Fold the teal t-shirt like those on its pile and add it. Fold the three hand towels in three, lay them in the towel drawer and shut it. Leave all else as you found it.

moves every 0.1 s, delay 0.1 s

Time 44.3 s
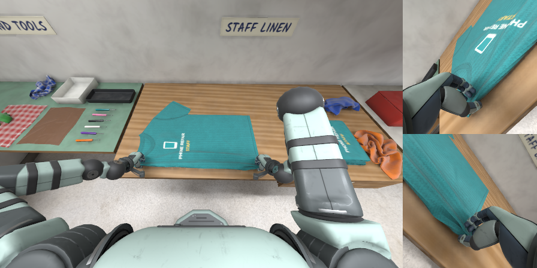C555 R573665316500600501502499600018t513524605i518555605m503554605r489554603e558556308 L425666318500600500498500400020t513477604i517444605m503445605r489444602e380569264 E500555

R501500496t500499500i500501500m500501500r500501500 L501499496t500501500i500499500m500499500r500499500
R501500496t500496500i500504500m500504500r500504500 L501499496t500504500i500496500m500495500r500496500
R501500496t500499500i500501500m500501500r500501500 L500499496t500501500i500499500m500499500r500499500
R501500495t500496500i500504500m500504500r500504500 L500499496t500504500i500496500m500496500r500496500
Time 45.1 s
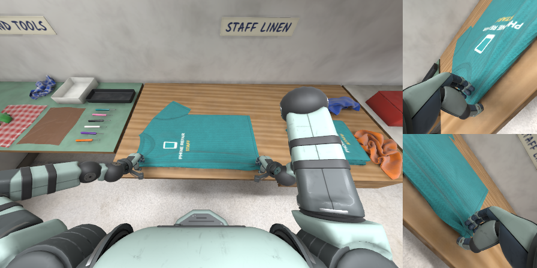C555 R573663314500600501502499600030t512519604i518561605m503561606r489561602e560555307 L425664316500600500498500400032t512483604i517438605m503438605r489438603e378569260 E500555

R502483498t500499500i500501500m500501500r500501500e495486497 L500483499t500501500i500499500m500499500r500499500
R502484499t500496500i500504500m500504500r500504500e497485496 L500484499t500504500i500496500m500496500r500496500
R502484499t500499500i500501500m500501500r500501500 L499483499t500501500i500499500m500499500r500499500
R502484499t500495500i500503500m500504500r500504500 L499483499t500504500i500496500m500496500r500496500
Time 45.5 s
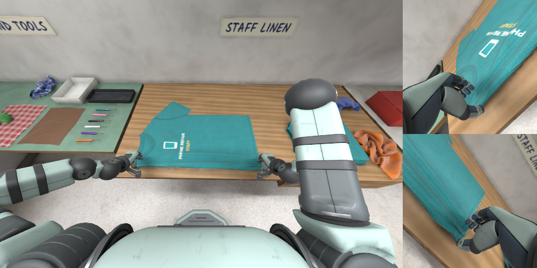C555 R573656314500600500502500600035t512516604i518564605m503564606r489564602e559549306 L424658316500600500498500400038t512486604i517435605m503435605r489435603e377568255 E500555

R502485499t500493500i500506500m500506500r500506500 L499484499t500507500i500494500m500494500r500494500
R502490499t500490500i500509500m500509500r500509500 L500490499t501510500i500491500m500491500r500491500
Rt500490500i500510500m500510500r500510500 Lt501509500i500491500m500491500r500491500
hold
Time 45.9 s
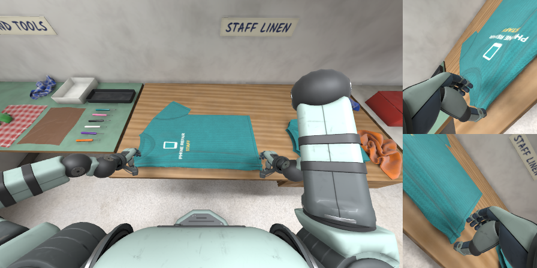C555 R574651314500600500502500600051t512508604i518571606m503571606r489572602e559543304 L424652316500600500499500400053t513493605i518428606m503428605r489427603e376568251 E500555

Lt500503500
hold
hold
R502494513 L500493513
R502488528 L500487528
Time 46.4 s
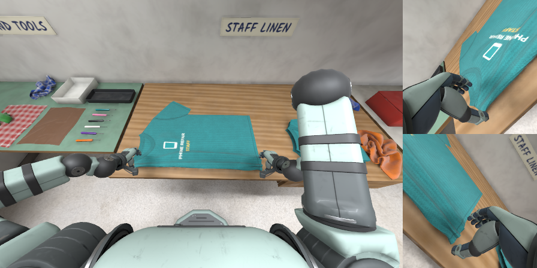C555 R574651314500600500502500600061t512503604i518576606m503576606r489577602e559543304 L424653316500600500498500400062t513498605i518423605m503423605r489423603e376568251 E500555

R502485535 L500484535
R502486535 L501486535
R502491534 L501491534e514488528
R501498533 L502497533
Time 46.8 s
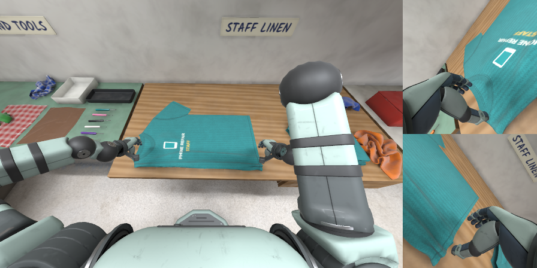C555 R575646327500600500502500600061t512503604i518576606m503576606r489577602e549538301 L424647329500600500498500400062t513498605i518423605m503423605r489423603e381559263 E500555

R501502533 L502500533
R501502533e493510504 L501500534
R501502534 L501500534
R501501533 L501501533
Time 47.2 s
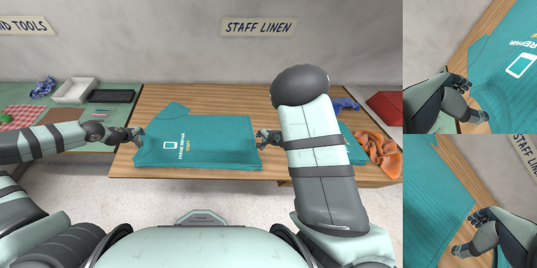C555 R574646342500600500501500600061t512503604i518576606m503576606r489577602e545540302 L424647345500600500499500400062t513498605i518423605m503423605r489423603e387557275 E500555

R501501533 L501501533
R501501533 L502500534
R501502533 L502500534
R501501534 L501501533
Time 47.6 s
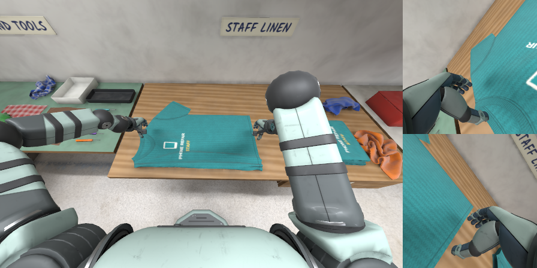C555 R574647359500600500501500600061t512503604i518576606m503576606r489577602e547546304 L424648361500600500499500400062t513498605i518423605m503423605r489423603e398557287 E500555

R500501534 L501501533
R500501531 L501500530
R501501518 L501499518
hold
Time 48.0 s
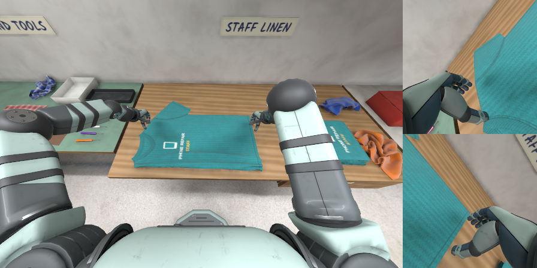C555 R574647372500600500501500600061t512503604i518576606m503576606r489577602e549550306 L424649374500600499499499400062t513498605i518423605m503423605r489423603e404559293 E500555

R500498498 L500499498
hold
hold
hold
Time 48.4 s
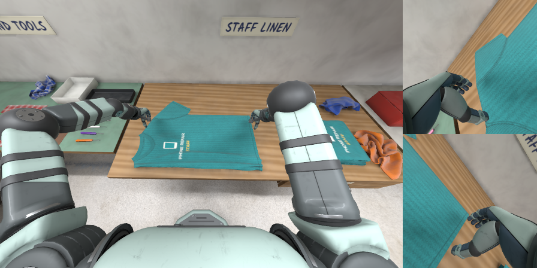C555 R574647373500600500501500600061t512503604i518576606m503576606r489577602e550551306 L424649375500600500499500400062t513498605i518423605m503423605r489423603e405560295 E500555

R501501500
R501500500 L500499500
hold
R500499499
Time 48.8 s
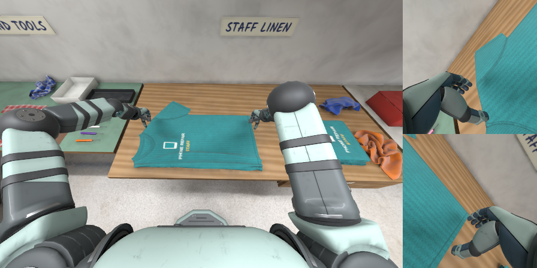C555 R574648373500600500501500600061t512503604i518576606m503576606r489577602e550551306 L424649376500600500499500400062t513498605i518423605m503423605r489423603e405560294 E500555

hold
hold
R500508501 L501507501
R499516504 L502515504
R499519505 L502519505
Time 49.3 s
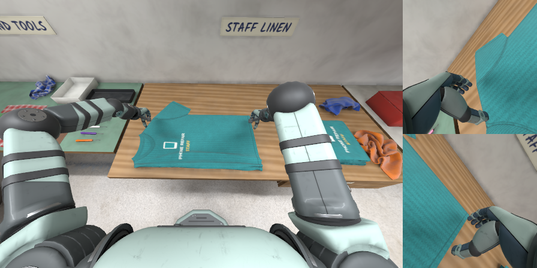C555 R574649374500600500501500600061t512503604i518576606m503576606r489577602e550552307 L424650376500600500499500400062t513498605i518423605m503423605r489423603e406561295 E500555

R500518506 L502518506e510519509
R500518505 L502518505e508520506
R499518505 L502517504
R499518505 L501517504
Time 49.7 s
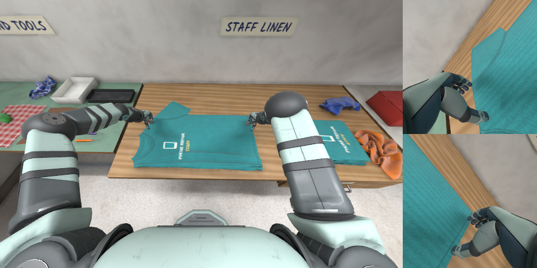C555 R573657377500600500501500600061t512503604i518576606m503576606r489577602e552560308 L425658379500600500499500400062t513498605i518423605m503423605r489423603e409568298 E500555

R499517504 L502516505
R499513502 L502513503
R500509500 L501509500
R500506499 L500506498
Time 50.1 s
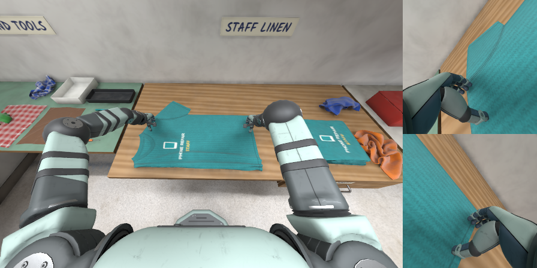C555 R573665379500600500501500600061t512503604i518576606m503576606r489577602e554568309 L425666381500600500498500400062t513498605i518423605m503423605r489423603e413575300 E500555

R500506498 L500505498
R500506499 L500505499
R501506499 L501506499
hold
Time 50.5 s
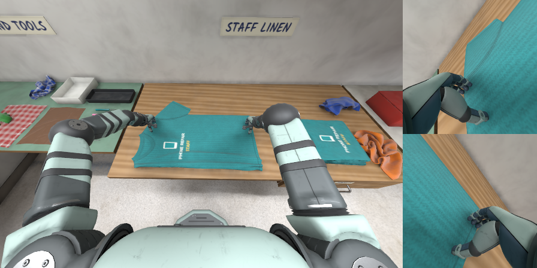C555 R573667379500600500501500600061t512503604i518576606m503576606r489577602e554570309 L425669381500600500499500400062t513498605i518423605m503423605r489423603e414576301 E500555

R500503498t501500500m500501500
hold
hold
L500503499
L500504499
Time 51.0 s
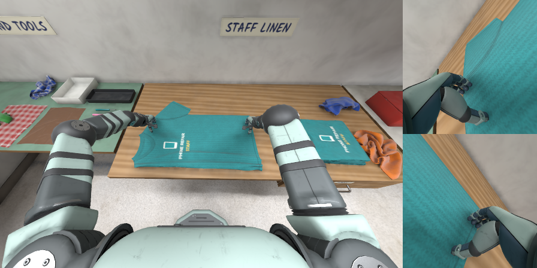C555 R573668380500600501501499600061t512502604i518576606m503576605r489577602e555571310 L425669382500600500499500400062t512498604i517423605m503423605r489423603e415577301 E500555

L501504498
Rm500501500 Lt500498500
Lm501500500
Ri500501499 L500504498
Rt501501500m500500501r500499500 Lt501497500m501501500
Rt500502500i500499500r500497500 Lt500497500m500501500r500503499
Rt501510500i500495501m500497500r500493500 Lt500488500i500505500m500503500r500506499
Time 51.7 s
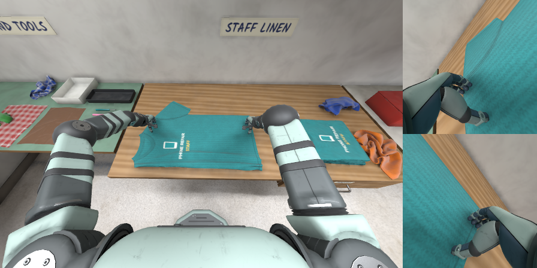C555 R573668380500600501501499600061t512502604i518576605m503576605r489577602e555571310 L425669382500600500499500400063t512499604i517424605m504424605r489423603e415578302 E500555

Rt501517500i500491501m500495500 Lt501479499i500510500m500506500
Rt501518499i500490500m500493500 Lt501475498i500513500m500508500r500504500
Rt501521497i499487499m500491499r500496500 Lt502475496i500515499m500510499r500505500
Rt501514498m500492500r500494500 Lt501486497m500508499r500507500
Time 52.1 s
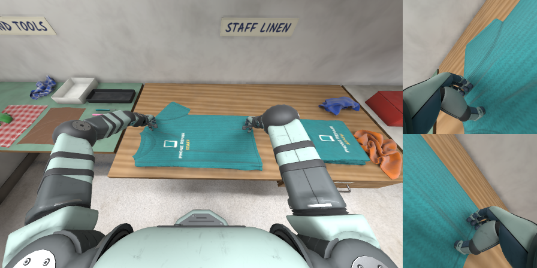C555 R573668380500600501501499600044t513514604i518570606m503572605r489570602e554571310 L425669382500600500499500400041t513484604i518431606m504429605r489429602e415578302 E500555

Rt500506499i500492499m500493500r500491500 Lt500496499i500506499m500505500r500505500
R501502497499501500500t499499500m500495500r500491500 Lt499509502i500499500m500499501r500501500
Rt499497501i500497500m500496500r500492500 Lt499517503i500494500m500496501r500497500
Rt499496501 Lt499517503i500493501m500495501r500496500
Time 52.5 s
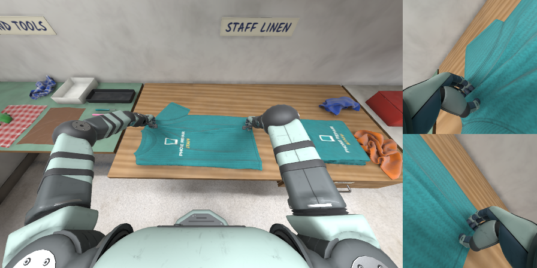C555 R573668380500600501502499600024t513525603i518561605m503562604r489560602e554571309 L425669382500600501499501400026t513476602i518438605m504436604r489434602e414578301 E500555

Rr500497500 Lt499516502i500493501m500495501
Rt500497501 Lt499514501i500495501
Rt500497501r500499500 Lt500512500i500496500m499497500
Rm500499501r500499500 Lt500505500i500499500m499499500r500501500
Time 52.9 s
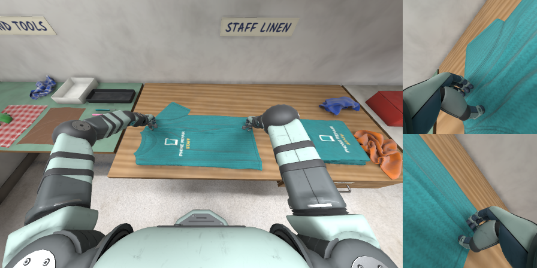C555 R573668380500600501502499600025t513523604i517560605m503561605r489556602e554571310 L425669382500600501499501400044t512488605i518431606m504431605r489431602e414577301 E500555

Rt500497501i500501501m500500501r500501500 Lt500499500r500504500
Rt500494501i500503501m500503501r500506500 Lt501487499i500505500m500504500r500505500
Rt500491500i500505500m500505500r500510500 Lt502476496i500512499m501507499
Rt500491500i500506500m500506500r500509500 Lt503468492i500517497m501509498
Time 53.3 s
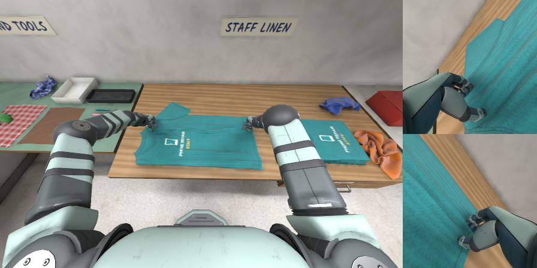C555 R573668380500600501502499600027t513521604i517561605m503561605r489558602e554571310 L425669382500600500499500400047t512490604i518430606m503431605r489434602e415578301 E500555

Rt500492500i500505500m500505500 Lt502476493i500515497m500509498r500503500
R500503498t500494500i500504500m500504500 Lt500493499i500508499m500507500r500506500
Ri500504500m500503500 Lt499504503i500502500r500508500
Rt499496500 Lt499508504i500500501r500507500
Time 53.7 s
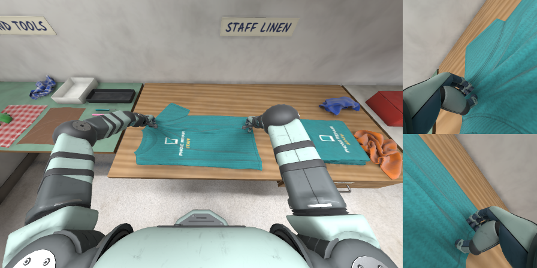C555 R573668380500600501502499600040t513513604i517565605m503566605r489566602e555571309 L425669382500600501499501400007t515463599i518445603m504441603r489438602e415578301 E500555

Rt499499500i500501500r500499500 Lt499506503m500502501r500506500
Rt500501500m500500501r500497500 Lt499507502i500499501m500500501r500502500
Rt501512499i500494500m500498500r500495500 Lt499511502i500496501m500497501r500496500
Rt502523495i500488498m500494499 Lt499516502i500492501m500493501r500491500
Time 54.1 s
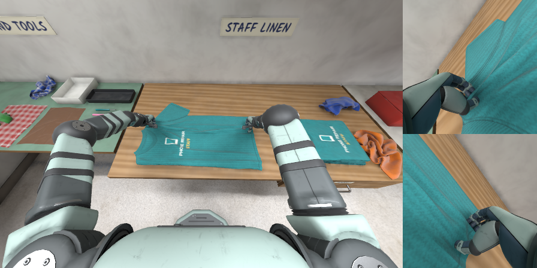C555 R573668380500600501502499600042t513512604i517567605m503567605r489566602e554571310 L425669382500600501499501400011t514468602i518445604m504444604r489446602e414578301 E500555

Rt502528492i500484497m500492498 Lt499515502i500492501r500491500
Rt501519495m500492499r500496500 L500504497t499514502i500492501m500494501
Rt500504500i500495500r500494500 Lt499512501m500495500
Rt499495503i500499501m500498501r500494500 Lt500511501i500494500m500495500
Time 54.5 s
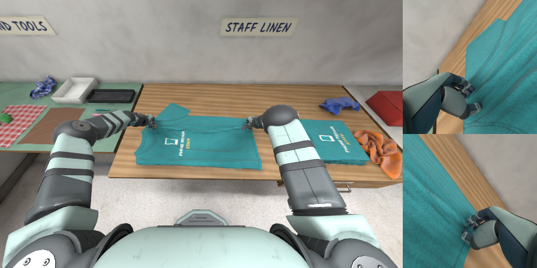C555 R573668380500600501502499600006t515537599i517554603m503559603r489561602e554571310 L425669382500600501499501400028t513480604i518439605m504439605r489436602e414578301 E500555

Rt499493503i500500501m500499501r500494500 Lt500505501i500498500m500498500r500501500
Rt499493503i500501501m500500501r500498500 Lt500498500i500501500r500504500
Rt499490503i500505501m500502501r500503500 Lt501488498i500507499m500504499r500506500
Rt499486502i500508501m500504501r500507500 Lt502477495i500513498m500507499
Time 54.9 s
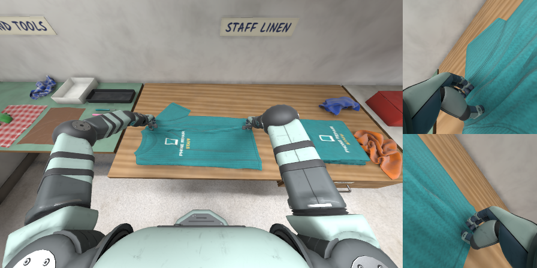C555 R573668380500600501502499600010t514532602i517553604m503556604r489554602e554571310 L425669382500600500499500400038t512485604i518435605m504435605r489437602e414578301 E500555

Rt499487502i500508501m500505501 Lt503471491i500517496m500509498
Rt499488502i500506501 Lt502480493r500502500
Rt500490502i500505501m500504501 Lt500495499i500506499m500504500r500504500
Rt500491501 Lt499504502i499502500m500500501r500505500
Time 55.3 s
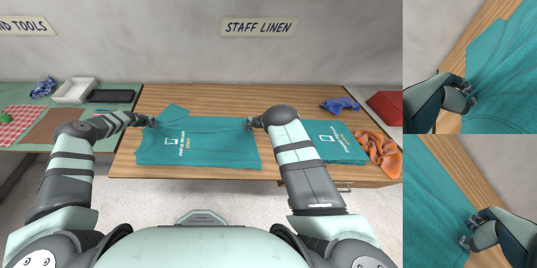C555 R573668380500600501502499600026t513522604i517560605m503560605r489561602e555571309 L425670382500600501499501400004t514462599i518447603m504444603r489442602e415578301 E500555

Rt500492501 Lt499506503i500501501
Rt500499500i500498500m500498500r500498500 Lt499505503i500500501r500503500
Rt500505499i500497499m500499499r500495500 Lt500506502i500498501m500499501r500499500
Rt501515497i500492498m500497499 Lt500510502i500495501m500498501r500496500
